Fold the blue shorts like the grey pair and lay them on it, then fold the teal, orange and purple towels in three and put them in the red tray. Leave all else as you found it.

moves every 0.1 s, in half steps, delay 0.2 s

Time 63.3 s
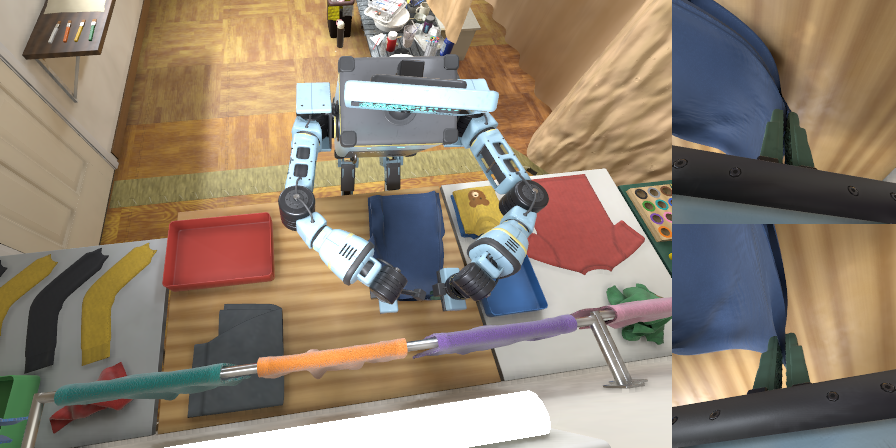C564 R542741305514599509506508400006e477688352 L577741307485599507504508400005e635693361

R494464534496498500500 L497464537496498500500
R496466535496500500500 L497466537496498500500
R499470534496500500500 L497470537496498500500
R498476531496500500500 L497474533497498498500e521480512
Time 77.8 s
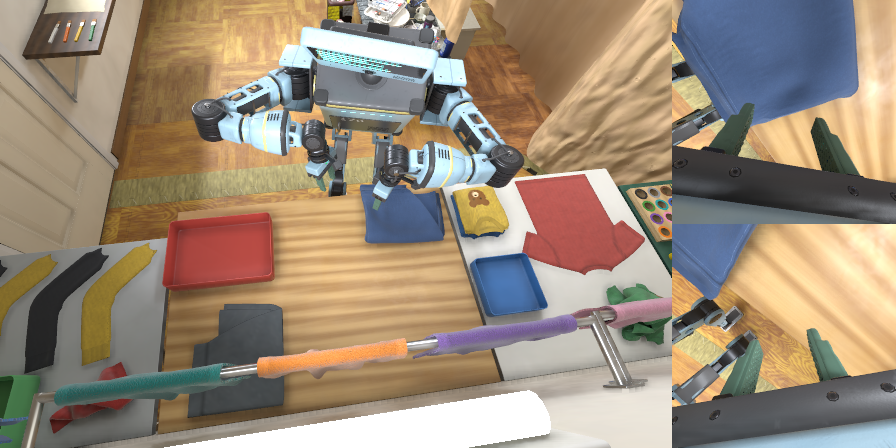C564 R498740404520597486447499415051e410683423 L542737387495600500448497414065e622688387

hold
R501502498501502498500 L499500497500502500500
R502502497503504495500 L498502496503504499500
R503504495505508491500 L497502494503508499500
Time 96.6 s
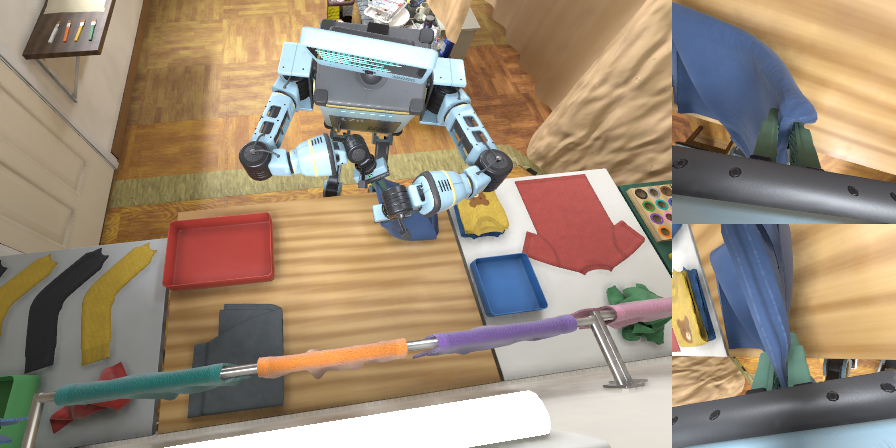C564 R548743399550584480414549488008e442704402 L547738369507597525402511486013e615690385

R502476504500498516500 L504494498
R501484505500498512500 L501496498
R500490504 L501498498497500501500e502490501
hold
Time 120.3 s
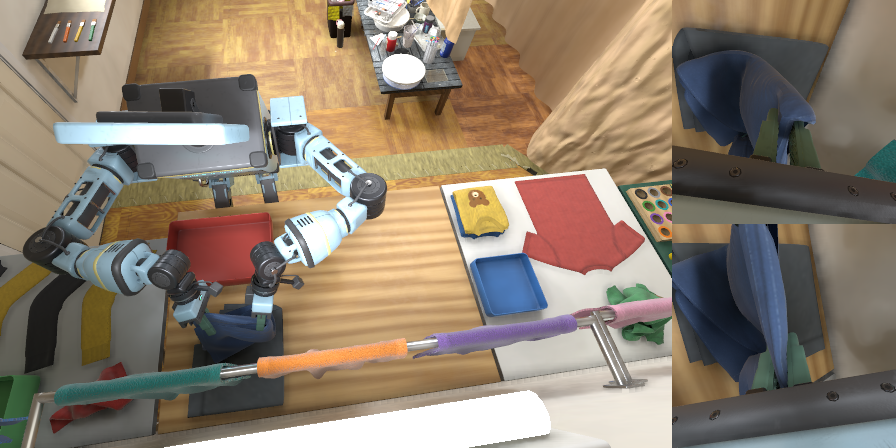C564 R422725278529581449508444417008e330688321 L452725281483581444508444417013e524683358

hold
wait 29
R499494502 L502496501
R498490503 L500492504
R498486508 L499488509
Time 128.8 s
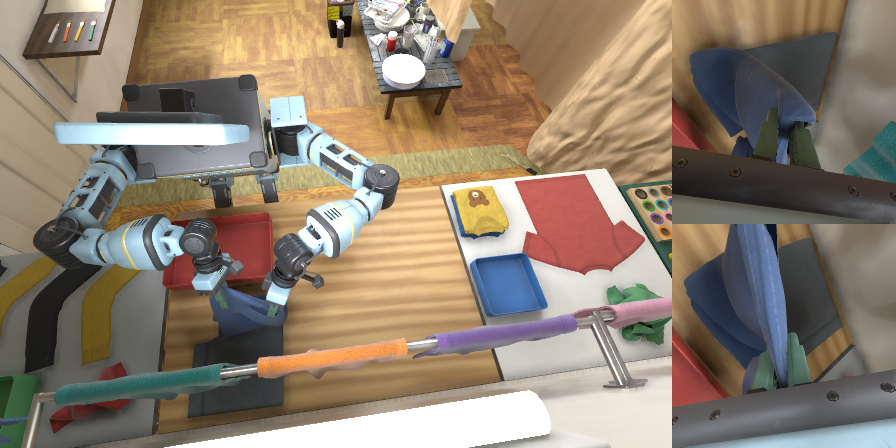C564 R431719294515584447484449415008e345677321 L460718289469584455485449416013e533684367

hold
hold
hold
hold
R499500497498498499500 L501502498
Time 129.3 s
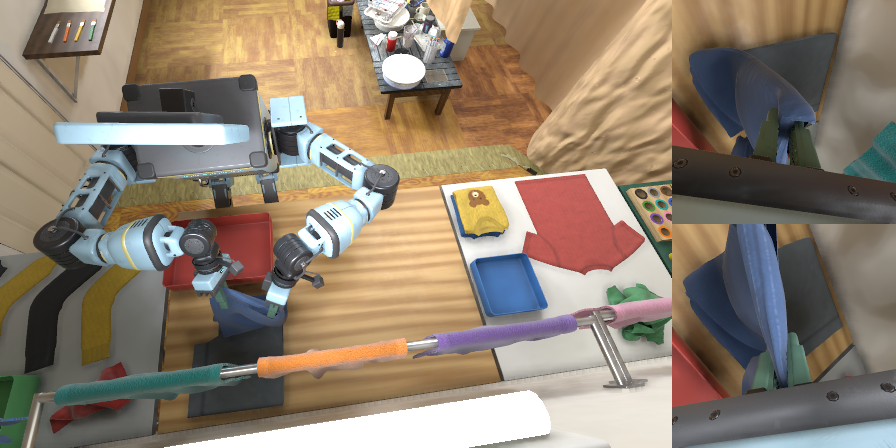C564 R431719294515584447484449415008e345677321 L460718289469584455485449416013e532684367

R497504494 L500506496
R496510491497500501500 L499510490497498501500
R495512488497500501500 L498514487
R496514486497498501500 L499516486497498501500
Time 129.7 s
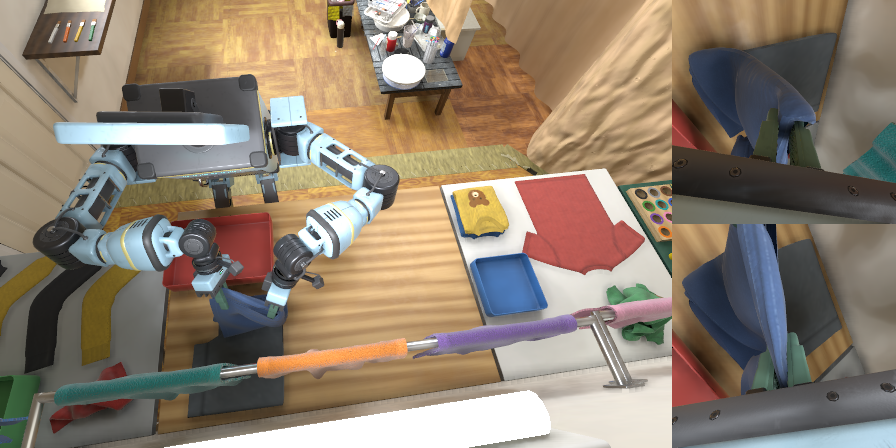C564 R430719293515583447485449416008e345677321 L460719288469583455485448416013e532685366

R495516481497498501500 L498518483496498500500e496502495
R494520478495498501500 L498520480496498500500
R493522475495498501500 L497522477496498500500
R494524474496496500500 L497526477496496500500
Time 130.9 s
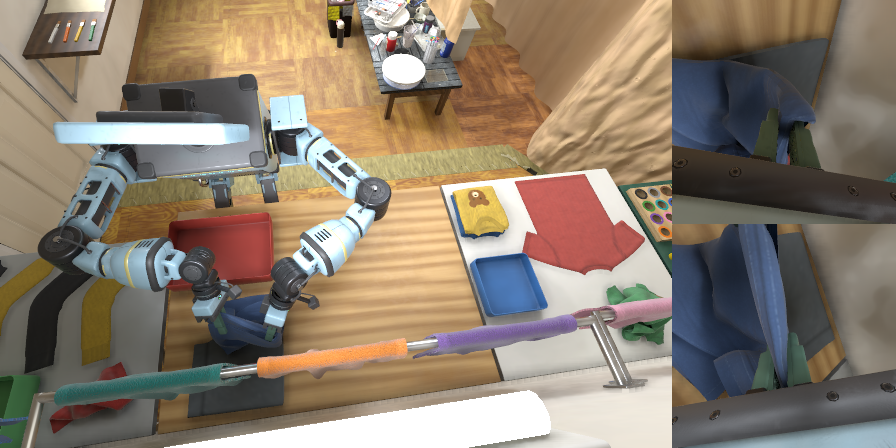C564 R427733279517579441490441420008e341685320 L457732275470579446490441420013e527691360

R493522468496496500500 L495522472496496500500
R492522470495498501500 L495522472496496500500
R492522470495498501500e497508501 L498522471496496500500e486506488
R493522468496496500500e496508500 L498522471496496500500
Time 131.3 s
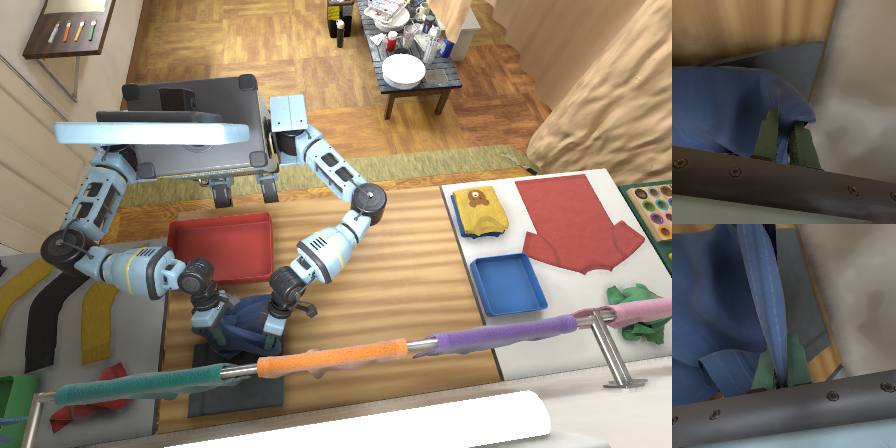C564 R426737272518577438492439421008e340689320 L456737269471577443492438422013e525694358

R493520468 L498520471
R493520468497498501500 L498522471498498499500
R495520469497498501500 L498522471498496499500
R495522469 L499520469
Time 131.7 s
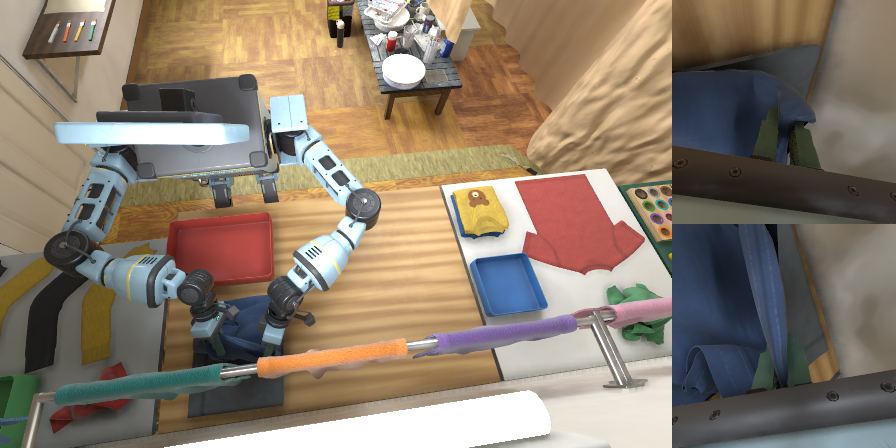C564 R425742266519575437493437423008e340691320 L455742263472575440493436423013e521696355

R493520468498498499500 L499520469
R494520467 L499522469500498500500
R494520467500498500500 L501520470
R496520467 L502518469498496499500
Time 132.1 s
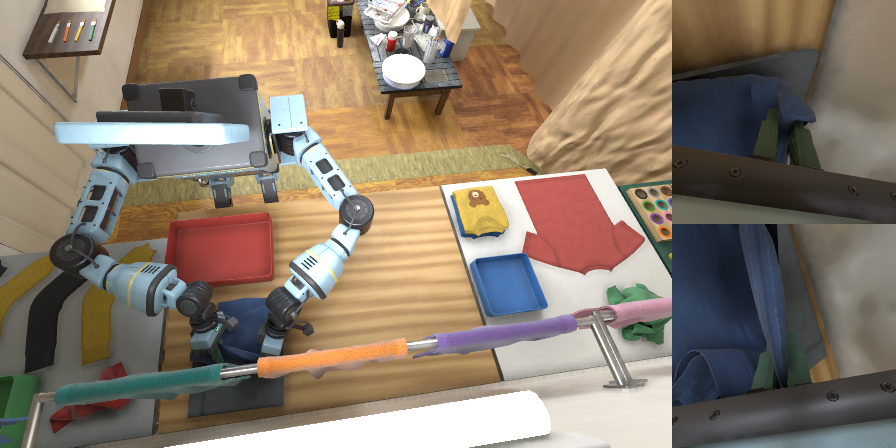C564 R425747259520574436495436423008e341694319 L454747257473575440494436423013e516699351

R497516468 L502518469
R496514470 L503514471
R497512473 L502510476
R499508478 L503510479
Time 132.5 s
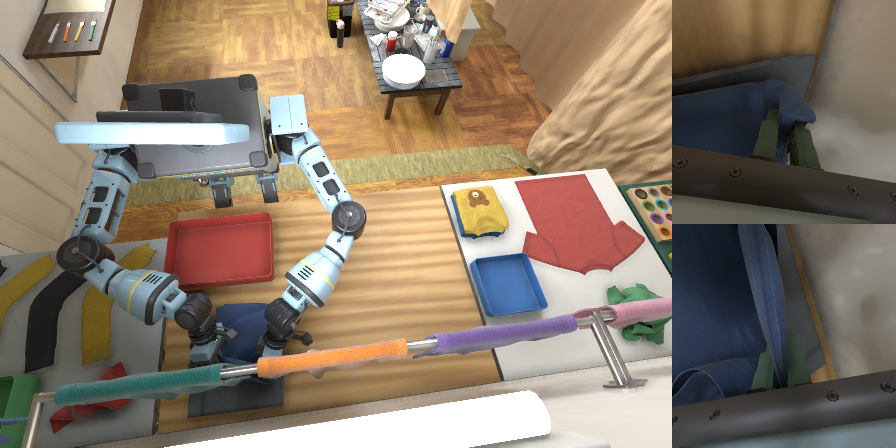C564 R424751253521575437495436423008e343697319 L454751251474575439496436423013e511702348

R498506480 L504508481
R498504483 L504506484
R498504487 L503504488
hold
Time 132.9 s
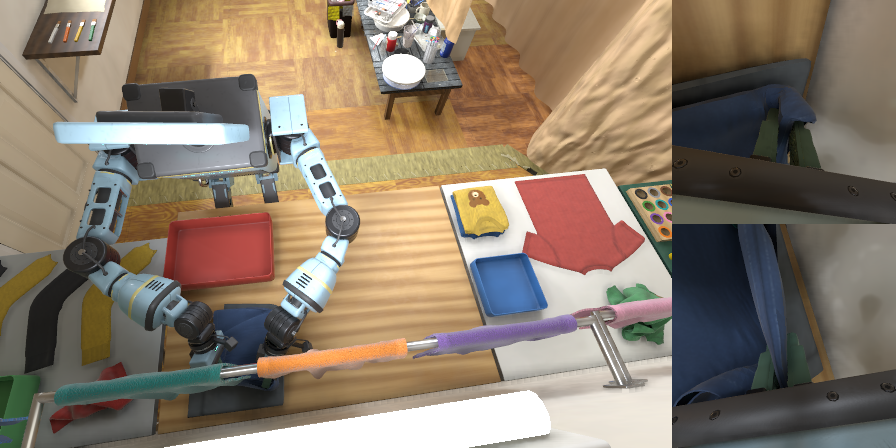C564 R424753248521575437495436423008e346699319 L454753246474575439496436424013e507704346

hold
L504500498
hold
hold
hold
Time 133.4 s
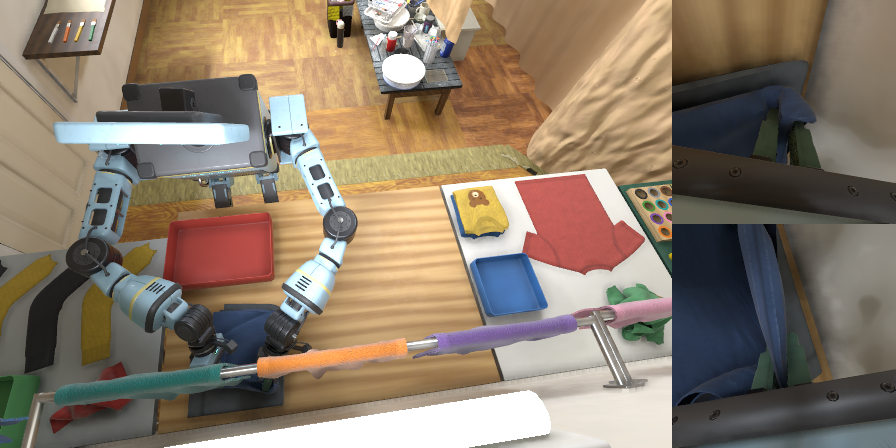C564 R424753247521575437495436423008e347699319 L454753245474575439496436424013e506704346

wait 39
R496498495 L504498498
R497496494500500500509 L503496495500500500510
R495494493 L501494494500500500504
R495492493497500501518 L501494494500500500515
R499490495 L498488496
R499488497 L498486499
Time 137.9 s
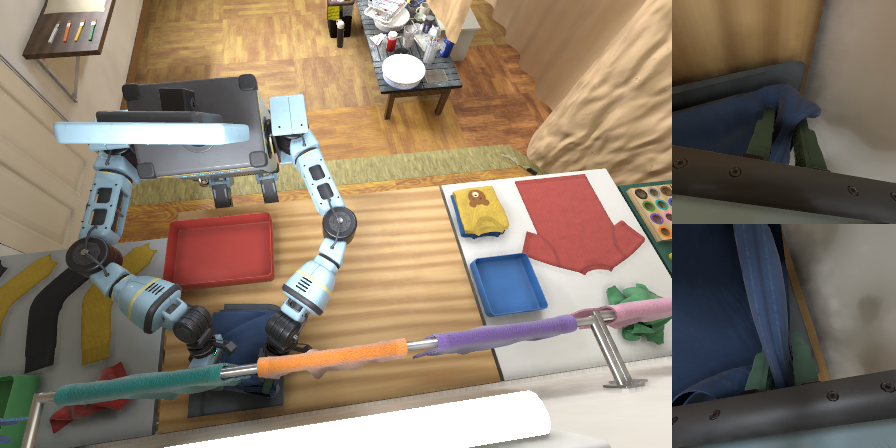C564 R424753246521575437495436423017e347699319 L454753244474575439496436423018e505704346

R498484503500498500500 L499482506498498499500
R497482510498498499500 L502480513497496501500e520480509
R497482512496496500500 L502480517496496500500
R497486510496496500500 L503482515496496500500
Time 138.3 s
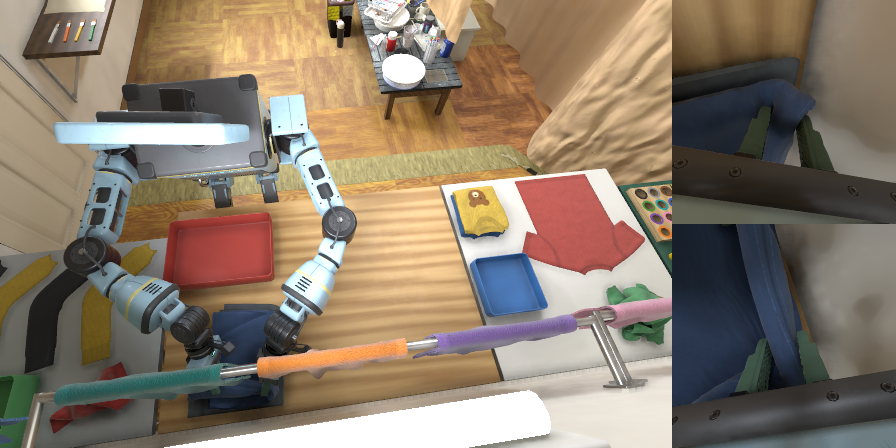C564 R423750245521574436496435424030e346698319 L454750244474574438496435424030e505703345

R498492503497496501500 L501490510497496501500
R501498498497496501500 L503496499496496500500
R504502489496496500500 L501500491496496500500
R502504480495496501500 L502504485496496500497
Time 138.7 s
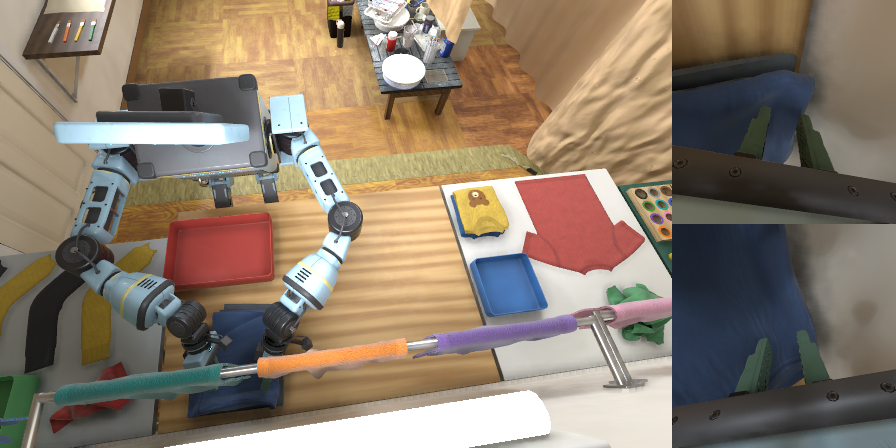C564 R423747247523572435498433426030e343696319 L454747247476572435498433426030e509700347

R502504476495496501500 L503504479496496500497
R506504473496496500497 L503506479496496500500
R506506473497496498497 L505506480497496501500
R503506474498496499500 L504506481497496501500
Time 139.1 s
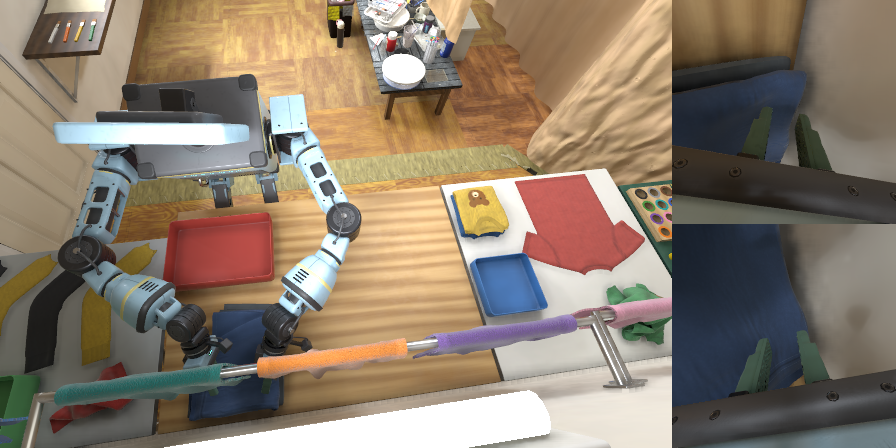C564 R423748243524570433501431428030e344697319 L455747244478570432500431428027e508700347

R504506477498496499500 L503506483
R505506480500496500500 L503506483500496500500
R504508481 L503508486500496500497
R501506482500498500497 L503508488
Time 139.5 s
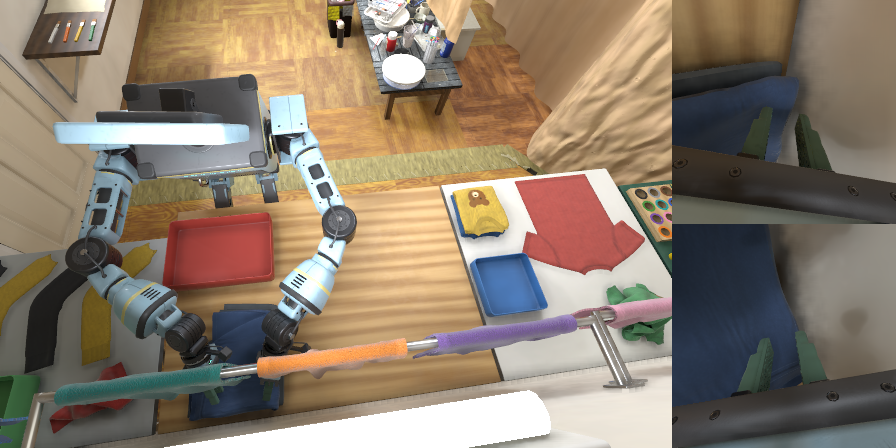C564 R424749238527569432502429429027e347699319 L456748240480569430502429429027e505702345

R502506485 L504508489500498500500
R501506487499498502500 L501506491500498500500
R503506490500498500500 L500506493
R501502494 L500504496500498500500
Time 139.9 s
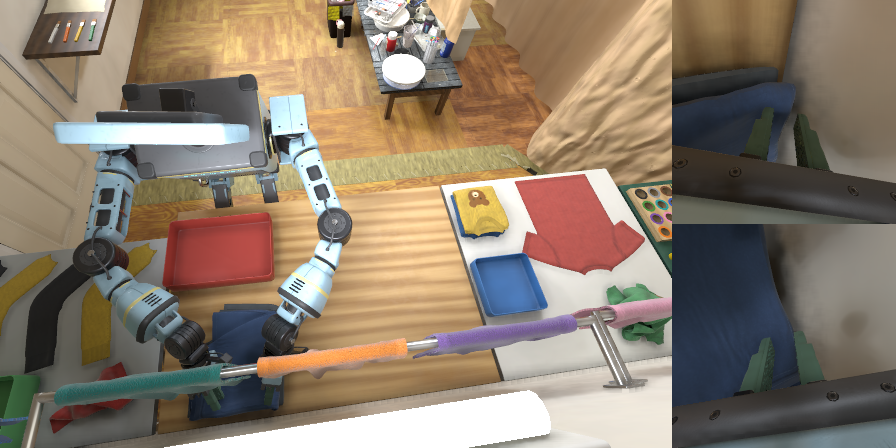C564 R425750234528569433503430429024e351700320 L456750237481569430504429429024e502703344

R500500496 L501502498
hold
hold
hold
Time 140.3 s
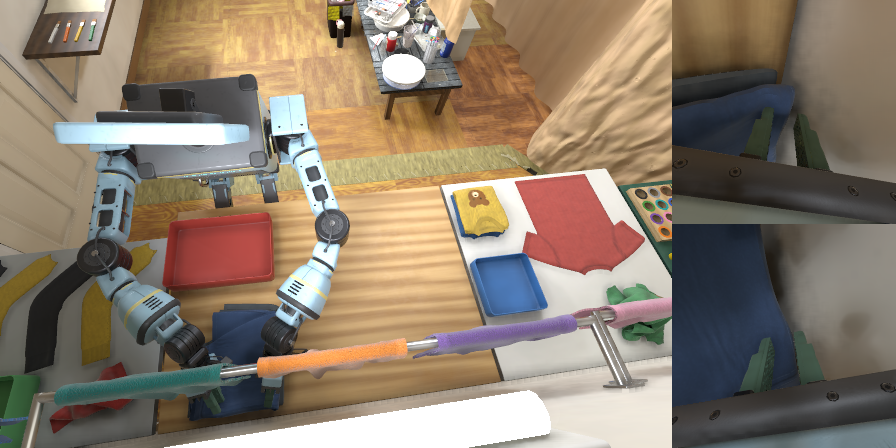C564 R425751233528569433504430429024e352701320 L456751236482569430505429429024e500704343

R499504502 L500504500
R499508502 L499508502
R499510502 L499510502
R499510502 L501510503
hold
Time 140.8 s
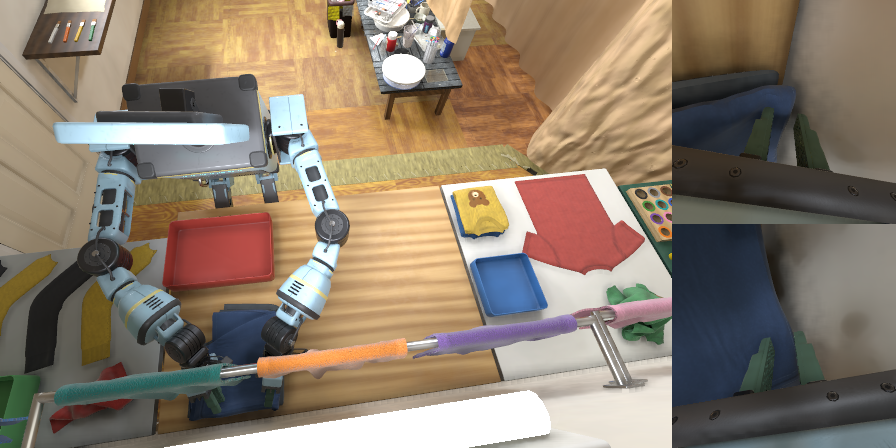C564 R425752233528569433504430429024e352702320 L456752236482569430505429429024e500704343

L500504500
hold
hold
R500494504498498499500 L499494506
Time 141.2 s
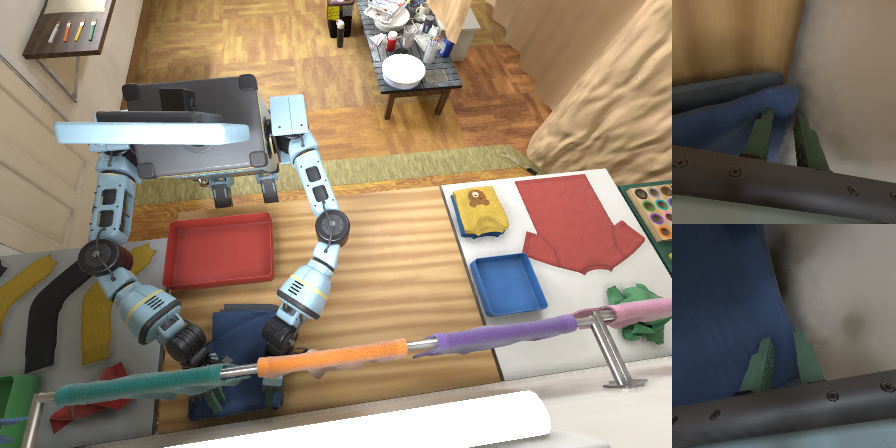C564 R425753233528569433504430429024e352702320 L456753236482569430505429429024e501705344

R497486512497498501504 L498488511498500499503
R496476519497498501500e473478498 L497478517
R493472524497498501503e469474498 L495470525497498501504
R489468531496498500500 L494466534496496500500
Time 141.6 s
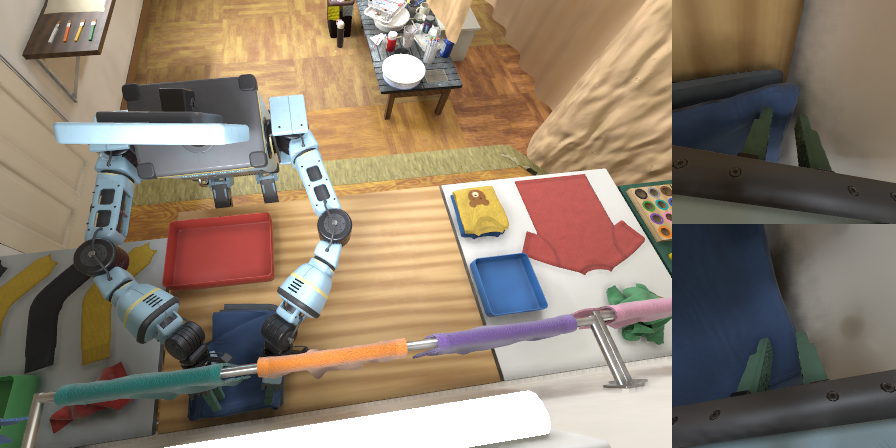C564 R425751235529568433505429430028e350701320 L456751238482569429504429430027e502704344

R485468535496500500504 L495466541494496499504
R479470536494504503500 L498468547491494495500e539480520
R474474538492506507503 L501470554490490494503e536482518
R468478539491510508500 L506476559489486491500
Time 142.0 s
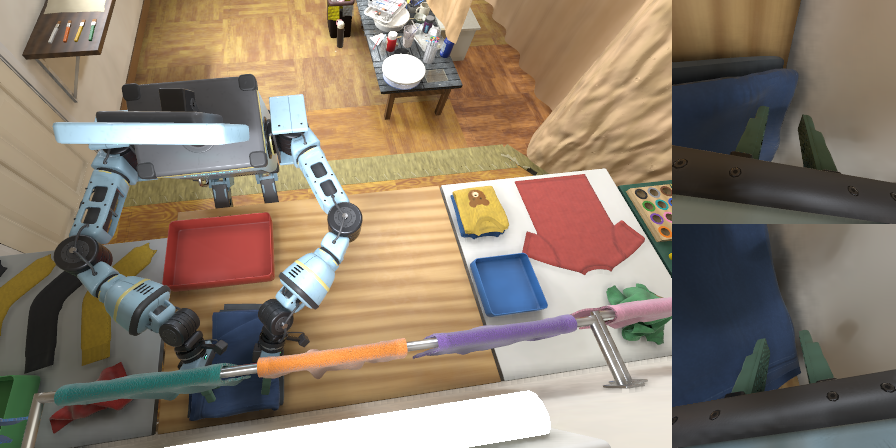C564 R422744241529566430505426433035e342696319 L455744246485566426506426433035e509701347

R462482538490512510503 L509478561488484489503
R459480536489514512500 L510476559486484488500
R457482535489514512504 L513476558485484487504
R456482532490510510500 L516476553484486488500
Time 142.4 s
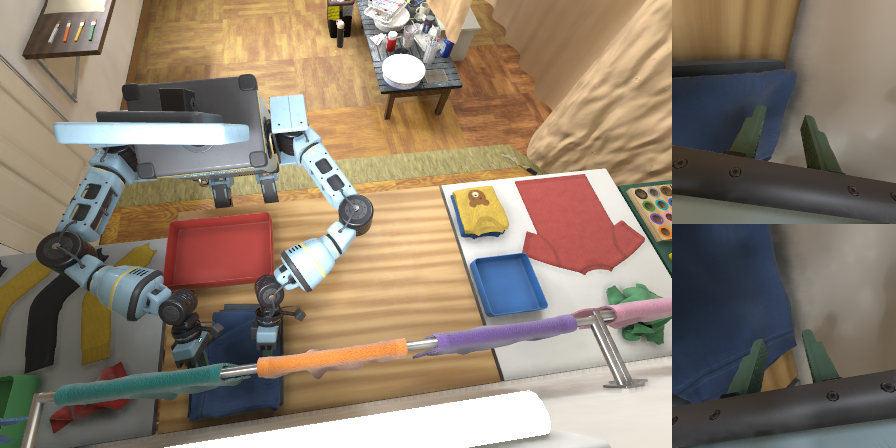C564 R415739250520562424506422438041e334692320 L456738258497559419507420441041e517698352

R456480528490508506503 L515474546482488492503
R459476527492504502500 L516472537481492494500e519496515
R460474525492502502503 L517470531479496493503e521494516
R460472521493500500500 L521468528476498493500e523500520
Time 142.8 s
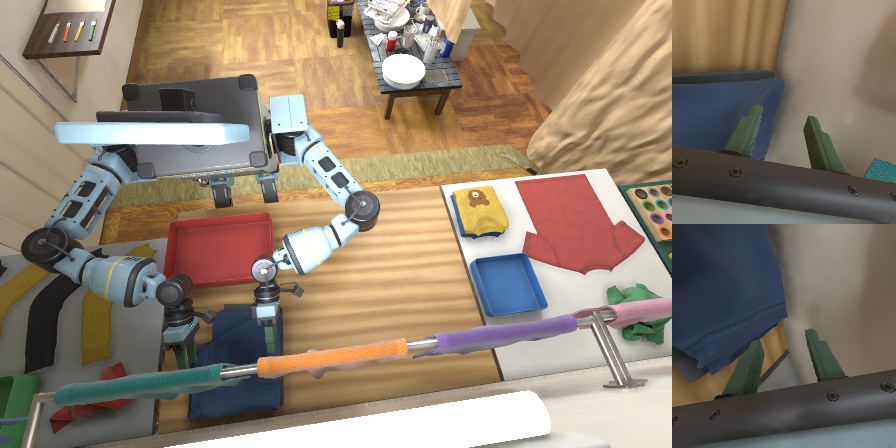C564 R405735257511556418506417444048e327690321 L459732269509547412506412453048e521698355

R460472518493498500500 L522468526475498495500e527504522
R459466516494498499500 L524464523472500496500
R457470515494498499505 L525466521472500496505
R464470511494498499500e459484520 L523468516474500497500
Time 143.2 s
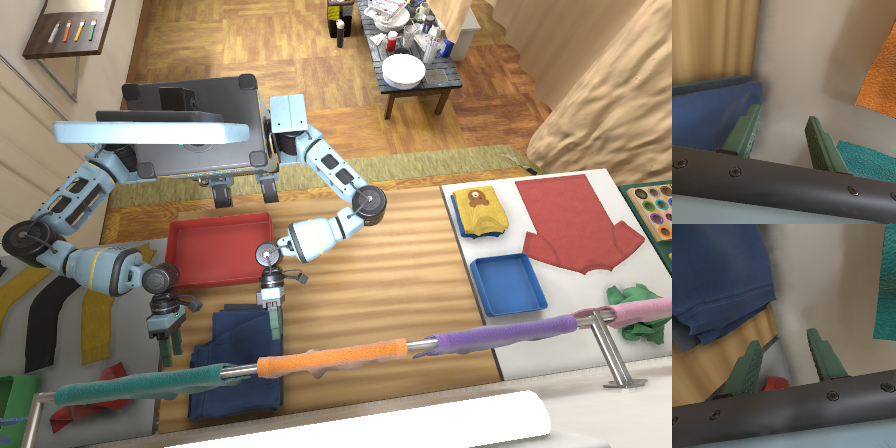C564 R397729261511551415507414449051e317687324 L464725275512530406503405470051e526698359

R470478508496498500500 L519474511478502499500
R476482505497498501500 L517478507484502500500
R482488503498498499500 L514484503488500500500
R492492502 L506492501493500500500
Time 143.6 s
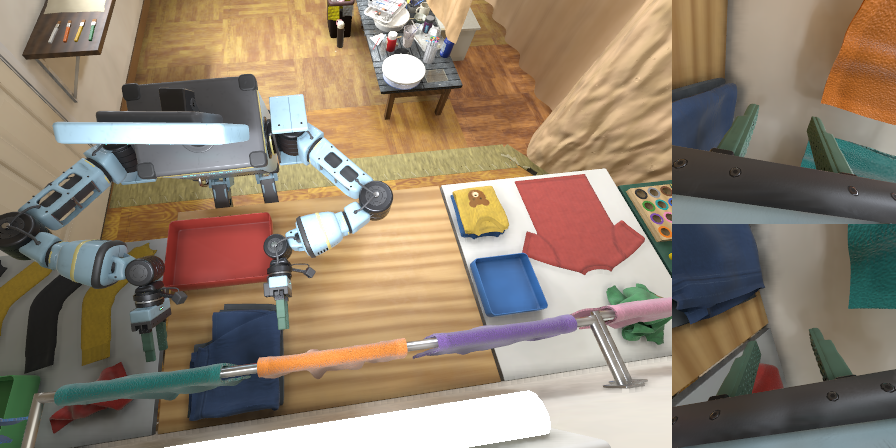C564 R389723263513548413507412453056e308684329 L469719278512513402501401487056e531700364

hold
hold
hold
hold
R502502501
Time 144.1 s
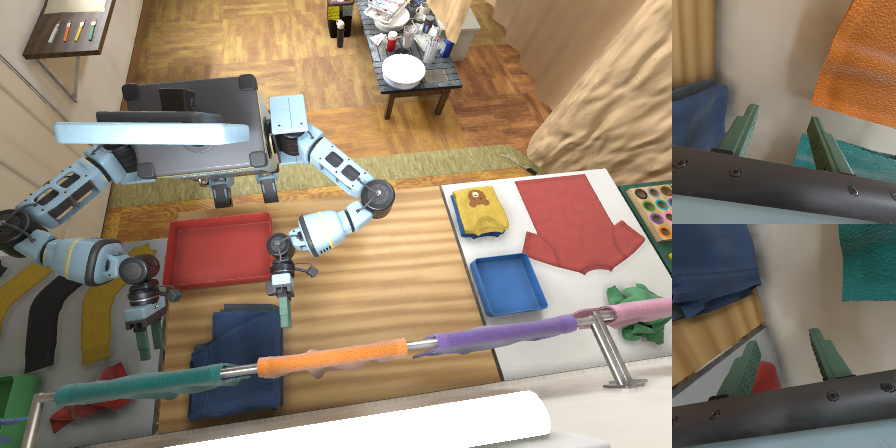C564 R388721264514547413507412453056e306684330 L470717279512509401501400491056e533700366

R507508504504496498500
R515516511509494496500
R522522517514492492500e503500499
R533526523519488488500e502496501
R539532532522486485500e500500500
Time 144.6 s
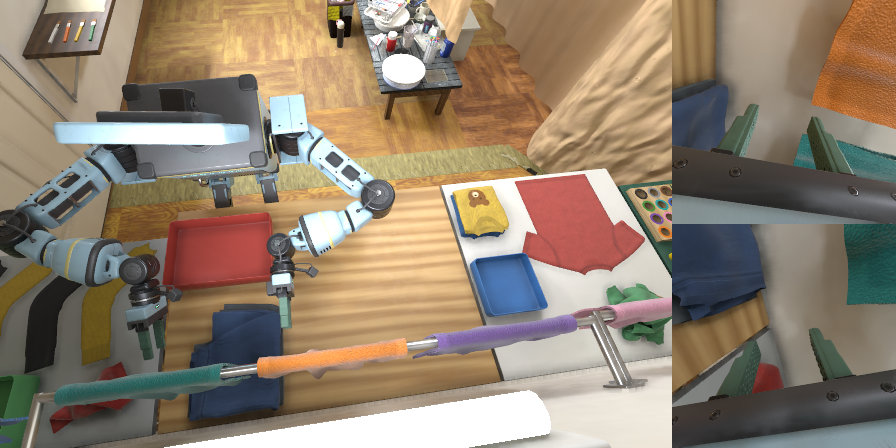C564 R389723265516550415506413451056e306684330 L470717279512509401501400491056e533700366

R546534540527484481500e501502498
R554532550530482476500e501502498
R561532558535480472500e501502498
R565528567539480469500e501504498
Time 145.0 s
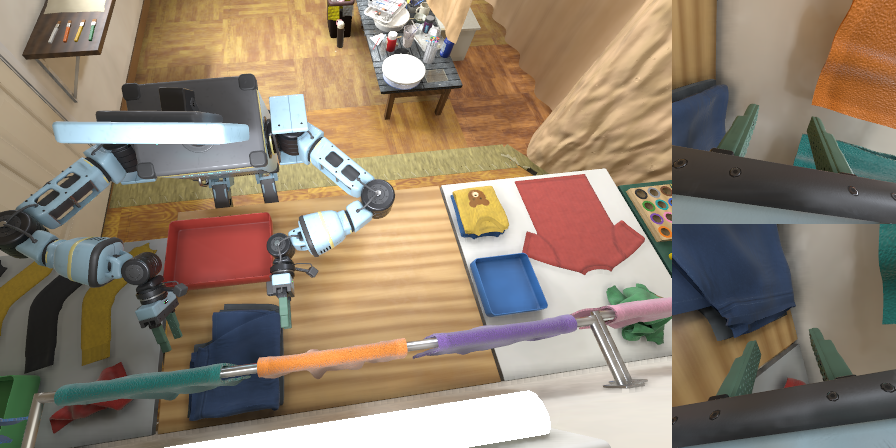C564 R397729272530560426503422438056e306684330 L470717279512509401501400491056e533700366

R568516574541482464500e501502498
R570504579544482459500e501502498
R571492582548484456500e501504498
R571474582548486452500e501502498
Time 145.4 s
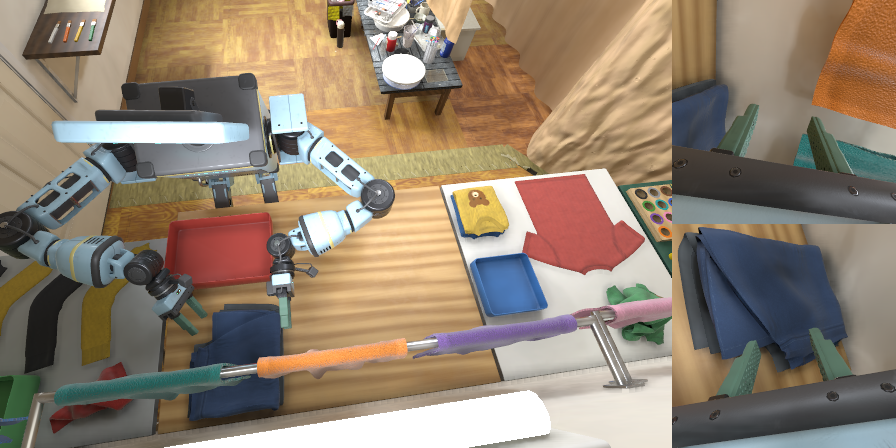C564 R411735286554568450497442418056e307685329 L470717279512509401501400491056e533700366

R568458578550490448500e501502498
R563444571552494445500e501506498
R557430558553498443500e504506498
R548420541554504441500e502506497
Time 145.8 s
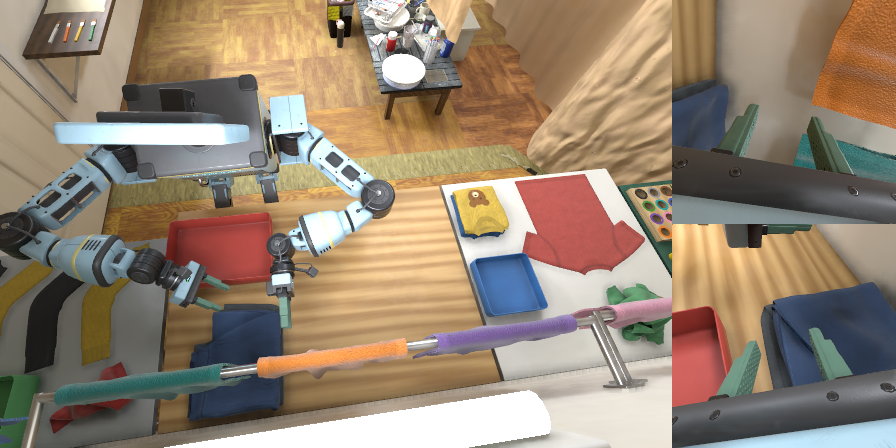C564 R426730303580557479491478403056e307685329 L470717279512509401501400491056e533701366

R536412521554510441500e503504499 Le500500500
R524410502554514441500e501506498
R514410483552520442500e506508497
R502418464551524447500e506510497
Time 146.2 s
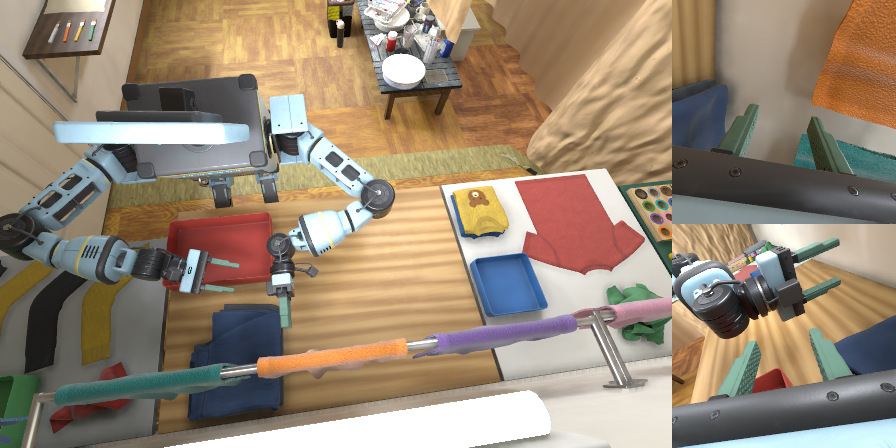C564 R436713312597524493488523403056e307686329 L470717279512509401501400491056e533700366

R490430448550528448500
R478444434548532452500
R468458427548536456500
R459474423545538461500e505500499
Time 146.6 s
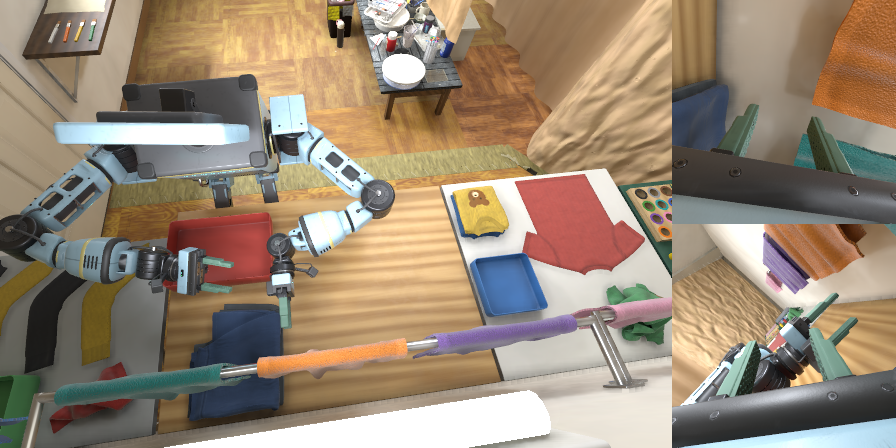C564 R437696305597489478490562423056e308687328 L470717279512509401501400491056e533701366

R453490425542540467500e501498498
R449504429540540470500e504502500 Le499494497
R446518434537540475500e504506498
R444518440533538479500e505500499 L498494499498500499500
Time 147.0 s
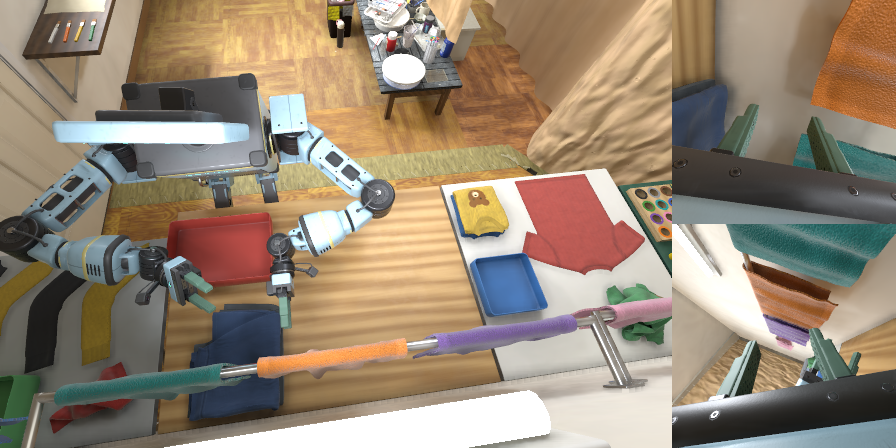C564 R428689288581475446494587451056e308688328 L470717279512509401501400491056e533701366

R446532450532536484500e501506498
R448532458528534488500e501504498
R453532466524530491500e501502498
R459526474520526493500e505498499
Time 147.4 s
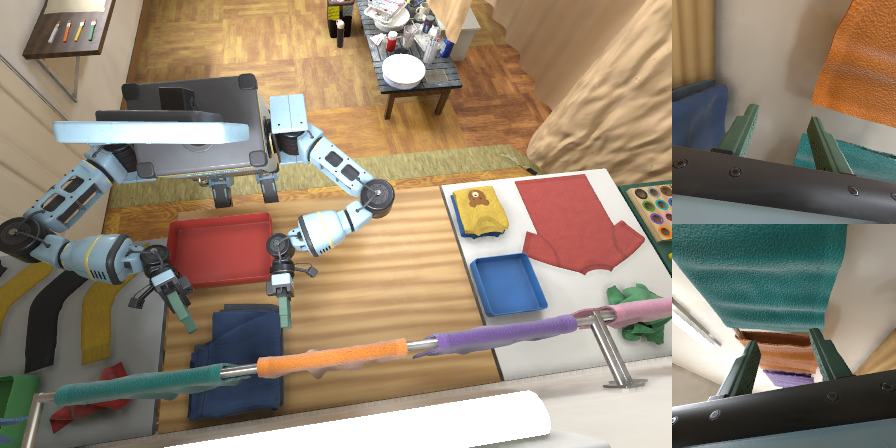C564 R417694276559482421498597476056e309689328 L470717279512509401501400492056e533700366

R466526483517522494500e505500499
R472522489512516495500e503500499
R480520491510512499500
R487508495505508499500
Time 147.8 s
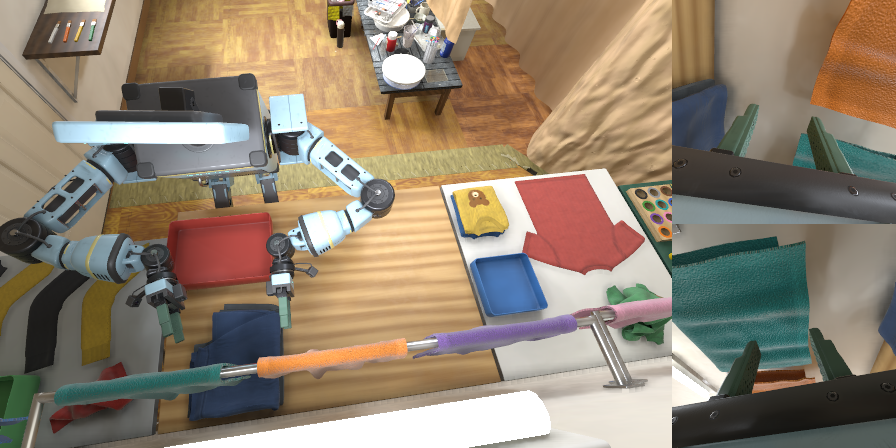C564 R408700270541492409501600492056e309689328 L470717279512508401501400492056e533699366

hold
hold
hold
R499502497497502501500 L495498497496500500500
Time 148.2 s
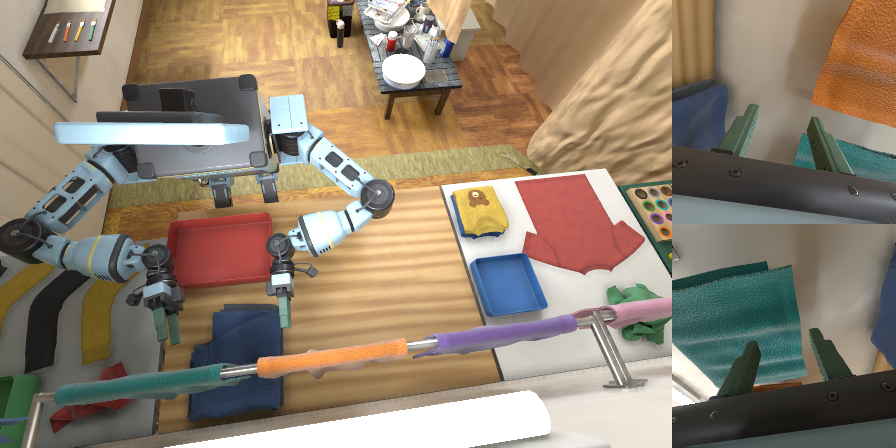C564 R404703269535496406502600497056e309690327 L470717279512509401501400492056e533700366

R496504495494504499500 L486494492491500499500
R493506492489506496500 L476490486485500498500
R491506488486508497500 L468488484480500498500
R491508488483508497500 L466486483479500497500
R491508488481508496500 L466484483477500496500
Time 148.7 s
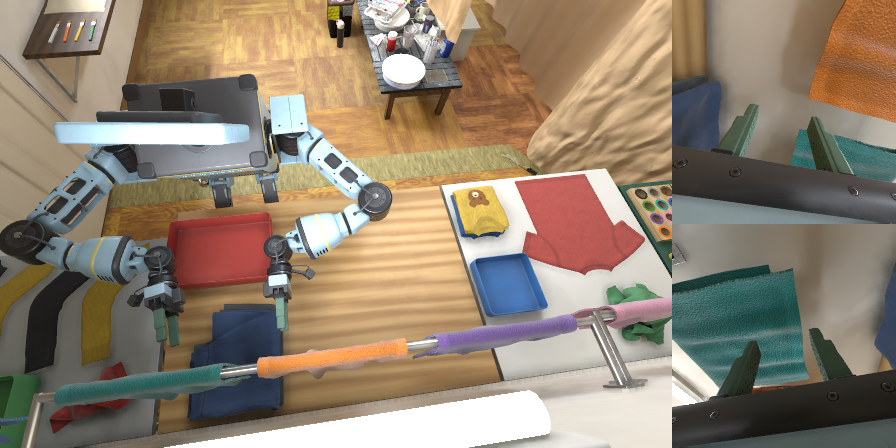C564 R404704268532491406503600492056e310692327 L467716277512502401500400498056e530701363

R489508487482510495500 L464486482476500498500
R489508487484510496500 L464486482476500498500
R490508490483510497500 L463484484477500496500e461508471
R490508490482510495500e517516494 L463484484477500496500
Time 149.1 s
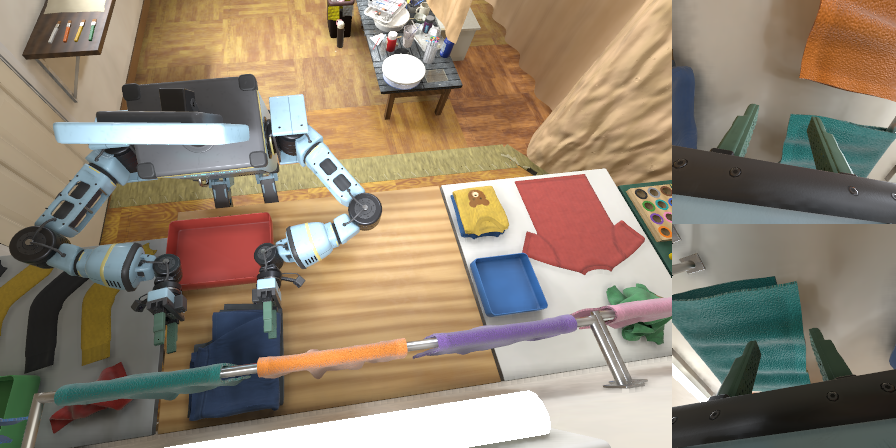C564 R402705265526479406505598479056e313697326 L460713273512485402498401515056e523705357

R490508490482508495500 L463484484476500498500
R492508491484508496500 L468488484479500497500
R492506491488508497500 L475490488483500497500
R494502494492506498500 L482492492489500498500
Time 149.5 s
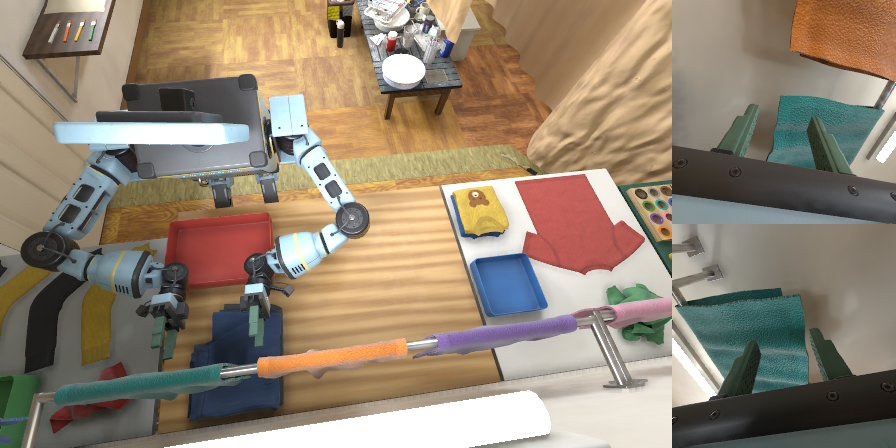C564 R399707263519466408506594466056e316701325 L452709270511468406496405532056e515708351

L490496497
R500500500
hold
hold
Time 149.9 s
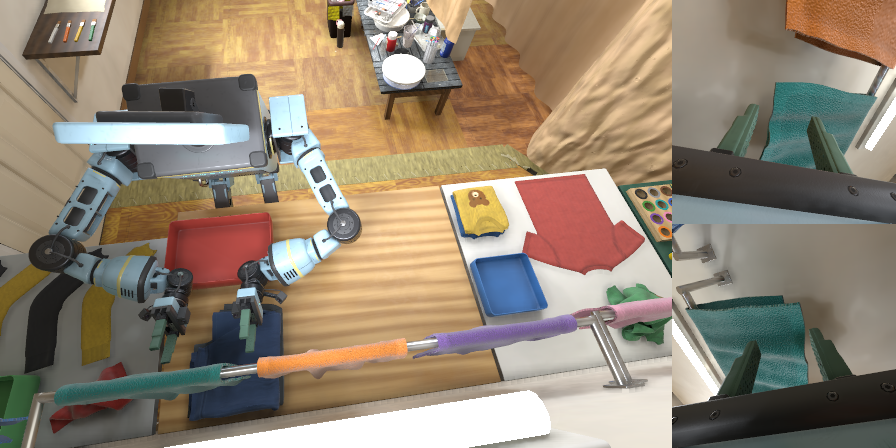C564 R398708261514460410506592460056e318704324 L447708268511460409495408540056e510709349

R501500494497500501500 L500498496498500499500
R500498488497500501503 L502494492497500501503
R501496482498500499500 L503492488497498501500
R501494478498500499500 L500488484496496500500
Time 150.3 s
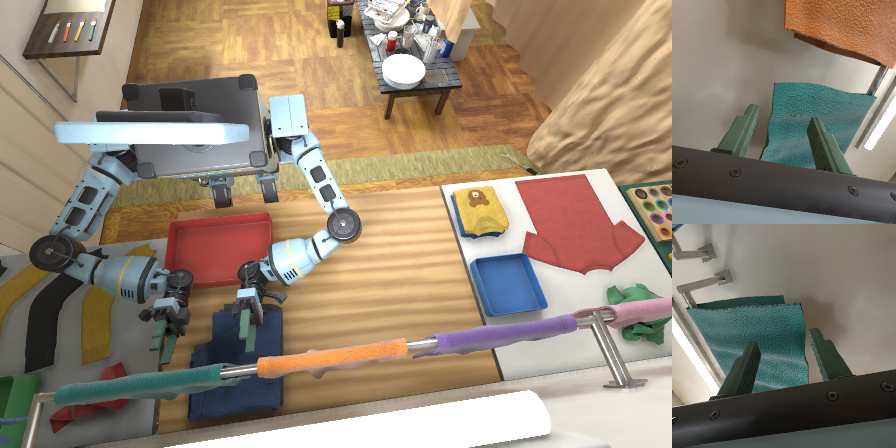C564 R398708261514459410506591459056e319704324 L448707267511459409495409541056e510709349

R503494474498500499500 L500486479
R503492471497500501500 L503486479498498499500
R504492470497500501500e512492495 L506486478498498499500
R504490470e512490495 L504488477
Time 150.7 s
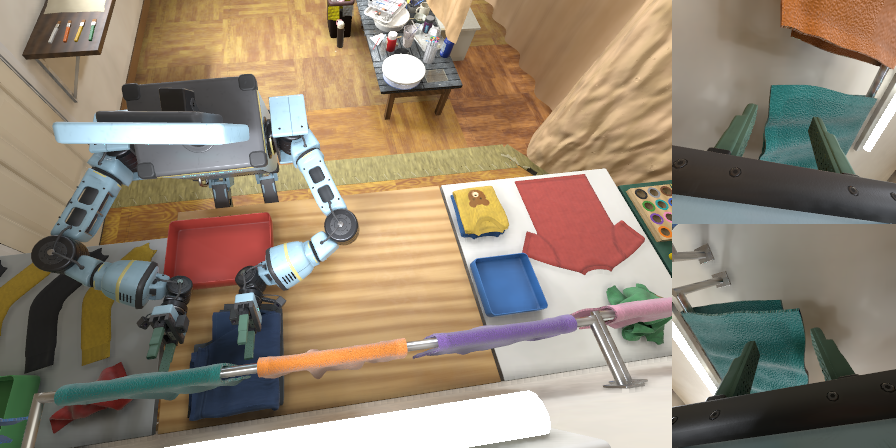C564 R399706256514458411506591458059e320704324 L448705263513457411494410543059e508709348

R504490470e515494495 L503488474
R504490470e511498497 L503488471500498500500
R505492471e511496497 L504490470
R504490472500500500497e511494497 L505490471500500500497
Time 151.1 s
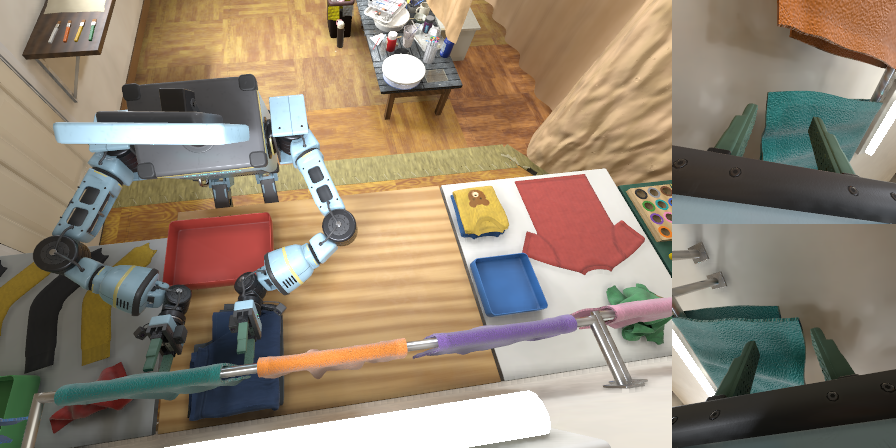C564 R399704249514456411506590457059e323703323 L449702258513456411493410543059e506708347

R503488479e512492495 L505488480500500500497
R503484488 L503482488
R502484497 L500484496
R500484500 L501486498
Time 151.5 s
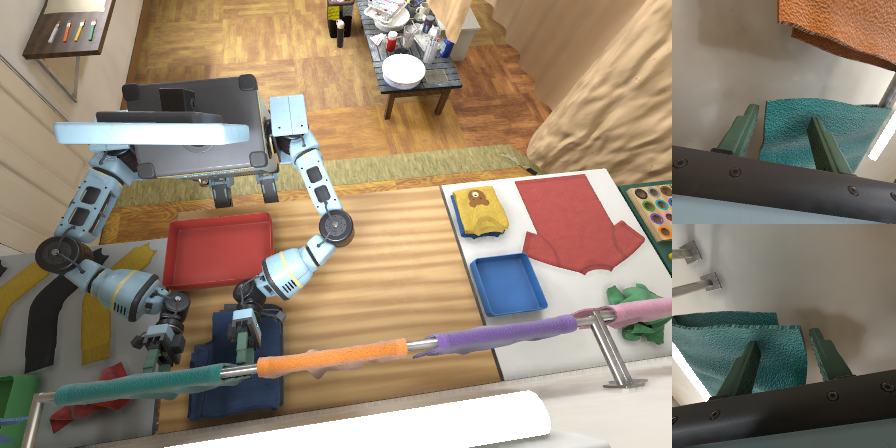C564 R400702244514456411506590457056e325701322 L450700253514456411493410543056e504706345

R500492500500500500497 L500492500500500500497
hold
L500500500
hold
